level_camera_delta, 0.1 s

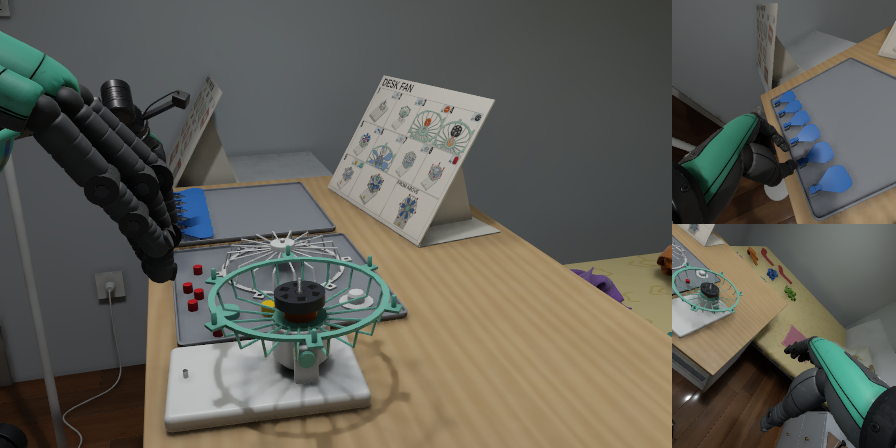R -151 120 274, 0 100 0, 92 0 40, 96, tips 15 -12 123, 21 106 124, 4 106 125, -13 107 122, -28 104 102. L -332 350 1158, 24 97 6, 25 0 -97, 6, tips 15 -32 124, 15 -62 125, 7 -44 75, -10 -41 66, -22 -39 60. Base. Camera 442, 0 34 94, 100 1 0

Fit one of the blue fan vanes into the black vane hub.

R500500500t500500500i500500500r500500500 L496501504501499500499t500500500i500500500m500500500r500500500l500500500 B500500500
